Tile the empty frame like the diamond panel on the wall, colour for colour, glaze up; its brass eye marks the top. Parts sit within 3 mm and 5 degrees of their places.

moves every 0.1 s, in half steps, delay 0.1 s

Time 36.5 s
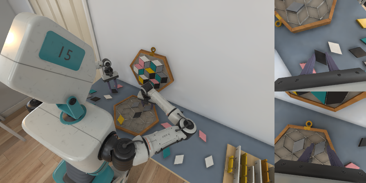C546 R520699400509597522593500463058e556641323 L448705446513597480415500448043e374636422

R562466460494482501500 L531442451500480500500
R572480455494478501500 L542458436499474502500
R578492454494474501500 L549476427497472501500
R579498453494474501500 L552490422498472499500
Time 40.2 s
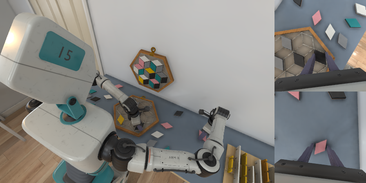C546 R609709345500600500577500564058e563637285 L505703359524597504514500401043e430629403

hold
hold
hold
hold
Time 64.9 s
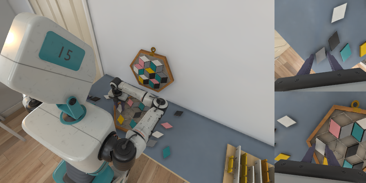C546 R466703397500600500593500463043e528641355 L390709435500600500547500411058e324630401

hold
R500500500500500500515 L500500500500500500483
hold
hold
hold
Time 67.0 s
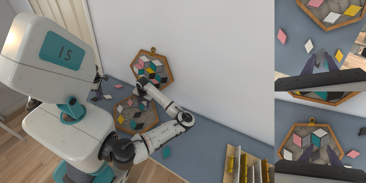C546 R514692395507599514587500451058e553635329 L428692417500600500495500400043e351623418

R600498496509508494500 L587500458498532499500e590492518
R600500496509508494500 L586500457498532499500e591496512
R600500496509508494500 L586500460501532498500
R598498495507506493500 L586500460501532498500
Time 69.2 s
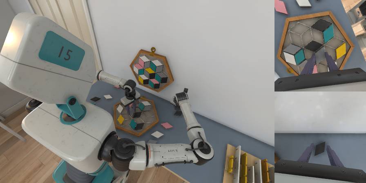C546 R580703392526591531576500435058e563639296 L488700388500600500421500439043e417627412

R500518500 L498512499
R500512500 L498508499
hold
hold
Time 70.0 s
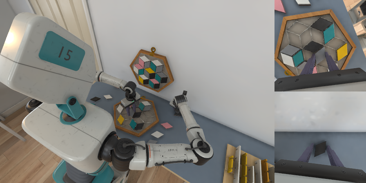C546 R580708392526591531576500435058e563639296 L488703388500600500421500438047e417629412

hold
hold
R500498500500500500490 L500496500
R500486500 L500482500
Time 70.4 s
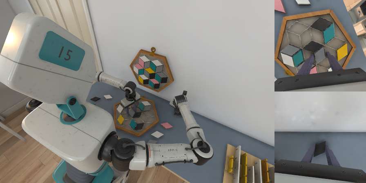C546 R580708392526591531576500435043e563639296 L488703388500600500421500438058e417629412

R498472499 L493466503
R490454498500498500500 L470456516500496500500
R477442494500494500500 L442456531500492500500
R458444490500492500500 L420468542500486500500
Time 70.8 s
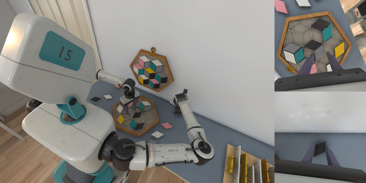C546 R579702392526591531577500436043e563638296 L485697389500600500422500437058e414625414

R443456485500490500500 L410482545500484500500e404482533
R432470482500490500500 L405492546499484502500
R428482481499490502500 L405500546499482502500
R426494480499490502500 L406502547499482502500
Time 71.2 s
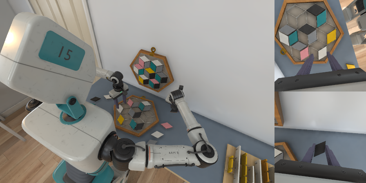C546 R568692389524591534581500441043e563635292 L466692399501600500429501429058e393622421

R424498479499490502500 L405500549499482502500
R424500479500490500500 L404500548501484503500
R423500481500488500500 L405500546501484503500
R424502479497488501500 L406500547499482502500
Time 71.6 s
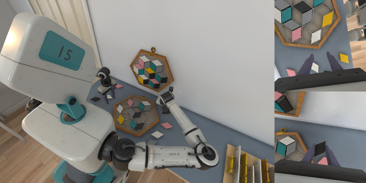C546 R551691384522591535585500448043e563635290 L444692410501600500440500420058e370623422

R424504479499490502500 L405502549500482500500
R423506481500490500500 L406506547502484501500e410500469
R428510481500490500500e500500517 L410512545501484503500
R438520484499490502500 L424526540499484502500
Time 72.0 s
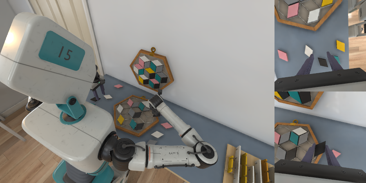C546 R534692379519591537589500455043e563636293 L423693420501600500451500413058e348624416

R450526487499490502500 L440538531500484500500
R471526492499492502500 L464534517502488501500
R488518496 L487524505501492503500
R497510498500498500500 L499512502
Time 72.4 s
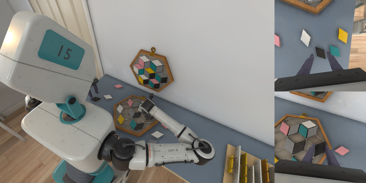C546 R523696377516591537592500461043e563637296 L410699427501600500461500408058e336626411

L502504501
L500500500
hold
hold
R502506501 L500514500
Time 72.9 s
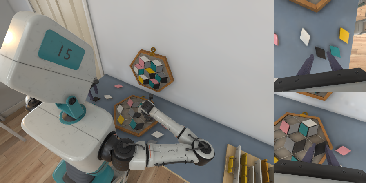C546 R522698376515591538593500462043e563638296 L410701427500600500463500407058e337627411

R502514501 L501528498501502498500
R500518500 L500534500
R498516499 L500530500
R500512500 L500520500
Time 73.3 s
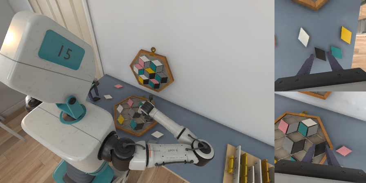C546 R523700376516591538593500462043e563639295 L410706427500600500462500408058e337629411

R500506500 L500510500
R500502500 L500504500
hold
R500500500500500500516 L500500500500500500483
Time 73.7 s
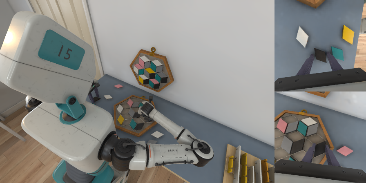C546 R523702376516591538593500462043e563639295 L410709427500600500462500408058e337630411

hold
hold
hold
hold
hold
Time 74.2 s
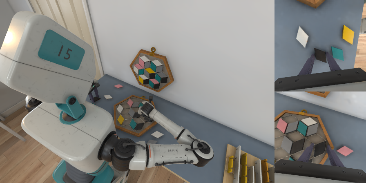C546 R523702376516591538593500462059e563639295 L410709427500600500462500408043e337630411

R500498500 L500498500500500500490
R501486498 L500484500
R502472494 L504464498
R509460477496496502500 L516444487500496500500
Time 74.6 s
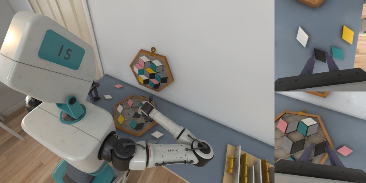C546 R523701376515591538593500462059e563639295 L410708427500600500462500408043e337629411

R516456455492492504500 L530434474499492502500
R524468437489490505500 L548442458499488502500
R528482425485488504500 L565460445500486500500
R529492420485486504500 L575480438500486500500e572480530
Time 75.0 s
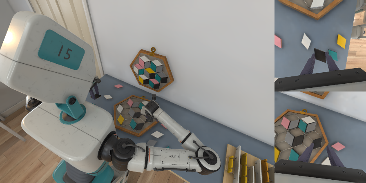C546 R526692367512593534594500467059e563634284 L416695421500600500467500405043e342625414

R530498418485484504500 L578492437500486500500
R531500417483484503500 L577496434498484499500
R531502417483486503500 L577498434498484499500
R529504416483486503500 L576500436498484499500
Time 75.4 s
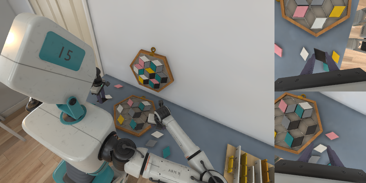C546 R533691349505597524598500478059e558630264 L433692407500600500479500402043e360622420

R531506417483486503500 L579500435501484498500
R531510417483486503500e465494439 L579500435501484498500
R530518418482486502500 L576500436498486499500
R523528431483486500500 L576500436498486499500e595490486
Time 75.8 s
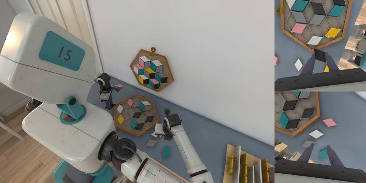C546 R540693330501599512599500489059e550628248 L451692393499600501491501400043e382621422

R518536447486486500500 L578500437499484497500
R512532469490490500500 L578504437501484498500
R505522489493494500500 L575508438500484500500
R501512498 L565518445498486499500
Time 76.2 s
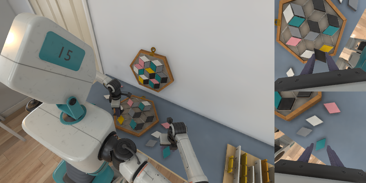C546 R544699318500600502600500499059e546627242 L468692378500600500502500400043e404619417

L551526458499486497500
L532526476499490497500
L514520490501494498500
L502510497
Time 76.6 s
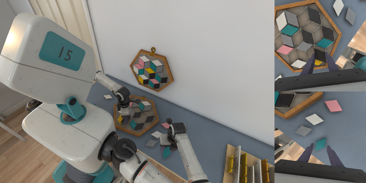C546 R544701318500600500600500500059e547627243 L479697369500600500513500401043e418622411

L500504500
hold
hold
hold
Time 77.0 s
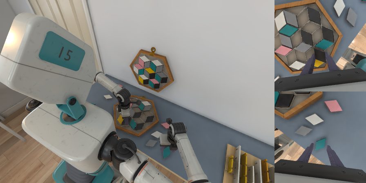C546 R544701318500600500600500500059e547627243 L480699369500600500514500401043e418623411

R499516502500502500500 L501506498
R498530503500504500500 L501514498
R499534502 L501518498
R500528500 L500516500498500499500
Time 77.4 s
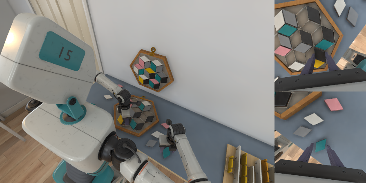C546 R544705319500600500600500498059e547627244 L480701368500600501514501401043e419624411

R500520500 L500510500
R499510502 L500506500
R500504500
hold
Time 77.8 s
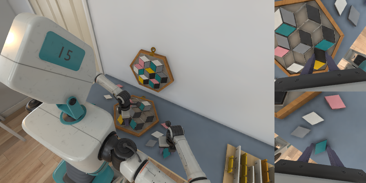C546 R544709319500600500600500498059e548626245 L480703368501600500514500401043e419625411

L500500500
R500500500500500500483 L500500500500500500515
hold
hold
hold
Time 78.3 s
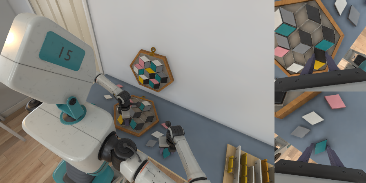C546 R544709319500600500600500498059e548626245 L480703368501600500514500401047e419625411

hold
R500500500500500500497
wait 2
R500496500500500500490 L500498500
R500484500 L499484502
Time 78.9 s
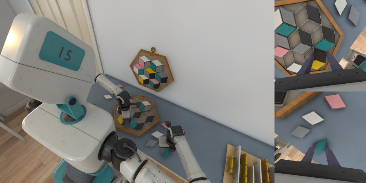C546 R544709319500600500600500498043e548626245 L480703368501600500514500401058e419625411

R498470503 L492466504
R492452512500496500500 L469456517500504500500
R485438526498488499500 L441454532499508502500
R475442546498482499500 L420468542499512502500
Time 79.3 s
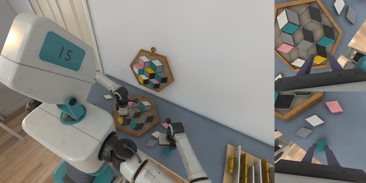C546 R543701320500600500600500501043e548627245 L475696371501600500512500401058e415622413

R466458564499480502500 L410484549500514500500
R461476573499478502500 L406494552502516501500
R459488576500478500500 L404498550501516503500
R458494578500478500500 L404500550499516502500
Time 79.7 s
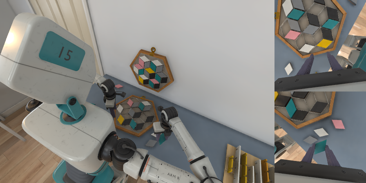C546 R535692335500600499599500517043e557630261 L455692382501600500500500400058e394620420

R458498578502478501500e525508605 L404502550499516502500e386502503
R458500578503478499500 L404502550501516503500
R458500578503478499500 L405500549502516501500
R456502577500478500500 L406500552500516500500
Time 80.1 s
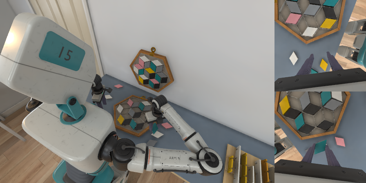C546 R525692352500600500594500533043e563633285 L434692393501600500488500401058e367621421

R456502577500478500500 L406502552499516502500
R458504578502478501500 L405506549501516503500
R460510575502478501500 L409514547501516503500
R464520565502478501500 L423526541501514503500
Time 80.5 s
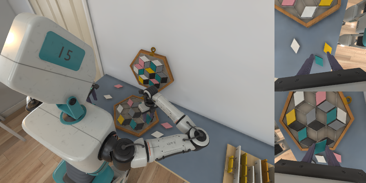C546 R516693369500600499587501549043e561635308 L413693404501600500476500403058e340624413

R472526554503480499500 L440536534502514501500
R484524530503484499500 L465532519502510501500
R495518511500490500500 L485524507502506501500e491502492
R501510503 L497514501500504500500e501494498
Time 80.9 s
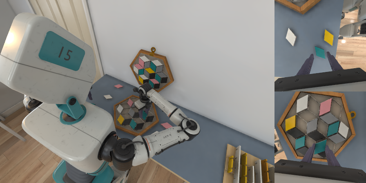C546 R510698379500600500580500561043e557638320 L402700410500600500467500406058e327629404

Le500500500
hold
hold
R500500500
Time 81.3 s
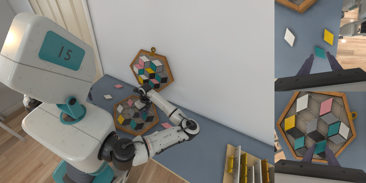C546 R511699379500600500579500561043e557638321 L401701410500600500466500406058e327629403

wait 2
R498506499 L502514501500498500500
R499514497502498501500 L503528502500496500500
R501518498 L503534502500496500500
R500516500500500500500 L500530500
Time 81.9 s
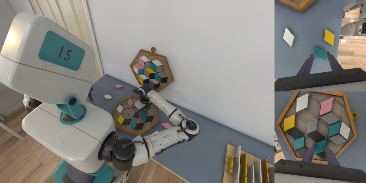C546 R510701379500600500579500562043e557639320 L402704410500600500467500405058e327629404

R499512502 L500520500
R500506500 L500510500
L500504500
R500500500
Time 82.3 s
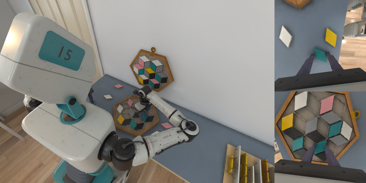C546 R510703379500600500579500562043e557640320 L402709410500600500468500405058e328631404

R500500500500500500515 L500500500500500500483
hold
R500500500
hold
hold
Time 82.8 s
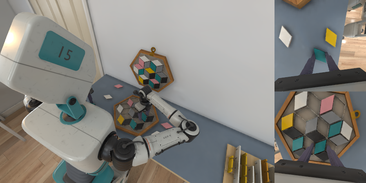C546 R511703379500600500579500562058e557640320 L402709410500600500468500405043e328631404

hold
R500498500 L500496500500500500490
R500486500 L500482500
R501472496500498500500 L506464499
R503460478502492501500 L523442494500496500500
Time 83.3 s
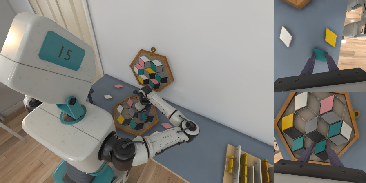C546 R511702379500600500579500562058e557640320 L402707410500600500468500405043e327631404

R510456458505484503500e520474453 L547430489500490500500e540468533
R513466439507478505500 L573442482502486501500
R514478427507472507500 L595464478499484502500
R516488424506468509500 L606484476500484500500
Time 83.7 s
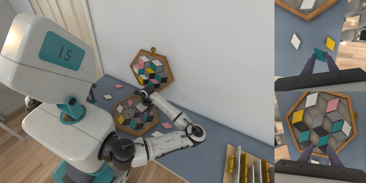C546 R512694370498600503571499570058e561635310 L412694408500600500475500403043e337625411

R516496421504468508500 L608494475501484498500
R514500420503468509500 L608498475499482497500
R514502420505468511500 L608500475499482497500e616490519
R516508421505470511500 L608502475501484498500e615488509
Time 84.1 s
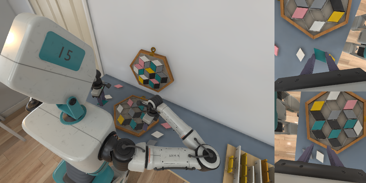C546 R516692353490599507552500585058e563634286 L436692402499600500488500401043e363622421

R515516423503470509500 L608500475501484498500e612492500
R511526435500470510500 L608502475499482497500
R509532452502470508500 L604508477499482497500
R505530475503478507500 L591518481501484498500
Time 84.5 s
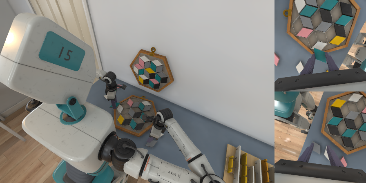C546 R519695336481598506531500595058e557630261 L460692396499600500501500400043e389621421

R502522490501486506500 L575526484501486498500
L545528492501490498500
R498502499 L518524498501492498500
L504512501
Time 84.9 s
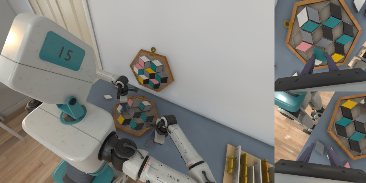C546 R520700333476597505519500598058e555629257 L476697393499600500512500401043e406624417

R500500500
L500500500
hold
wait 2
R500512500 L498508499
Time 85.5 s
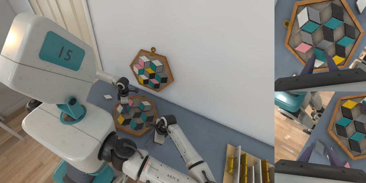C546 R519700333476597505519500598058e555629257 L477699393500600500514500401043e406624417

R500526500500502500500 L498514499
R500530500 L501518498
R501526498 L501516498
R501518498 L500512500
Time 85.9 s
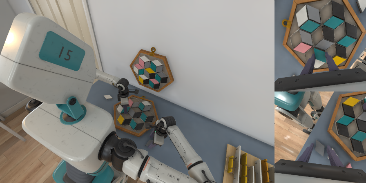C546 R519705333476597505520500598058e556630257 L477701392500600500514500401043e406626417

R500510500 L500506500
hold
L500502500
R500500500500500500483 L500502500500502500515
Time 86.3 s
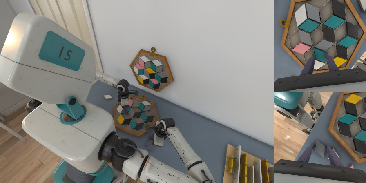C546 R519707333476597505520500598058e556630258 L477703392500600500514500401043e406627417

hold
hold
L499500502
hold
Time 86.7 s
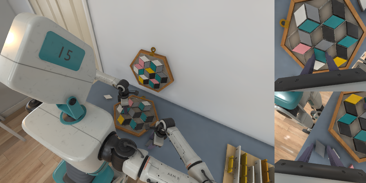C546 R519707333476597505520500598058e556630258 L477703392500600500513500401051e406627417

hold
R500496500500500500490 L500496500
R500484500 L500484500
R501468503500502500500 L495470504
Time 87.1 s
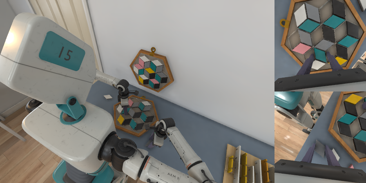C546 R519707333476597505520500598043e556630258 L477703393500600500513500401058e406627417

R500448517500508500500 L479458520500498500500
R498438538500516500500 L460454540
R497446564500522500500 L444466556
R498464584500528500500 L436482565499498502500
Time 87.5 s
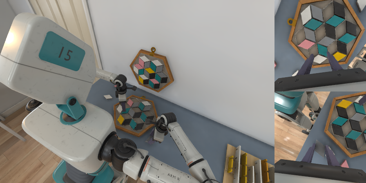C546 R519697337477597507527500596043e557630260 L472695397500600500514500401058e400622419

R501480593500532500500 L432492570
R500492595500532500500e519508591 L430498569500498500500
R499498597501530498500 L432502567500496500500
R500500598501530498500 L432502567
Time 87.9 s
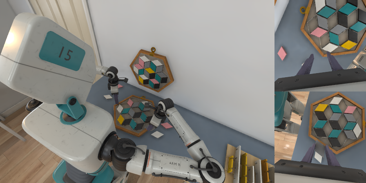C546 R519692356478597511548501588043e562634280 L457692412500600500515500401058e382622422

R500504595502532501500 L432508567e432498497
R499508592503532499500 L436514565500498500500e439500494
R499516582501530498500 L445526554500496500500e450514495
R499522568501528498500 L456536542
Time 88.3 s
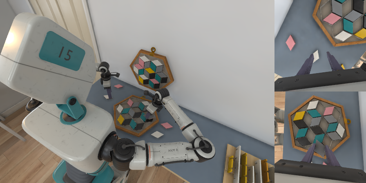C546 R519692378482597516567501574043e563636299 L442694427501600500517499401058e367623421

R500522542503520499500 L476532525
R503520517503512499500 L492524509
R502512504502506501500 L499512502502498501500
hold
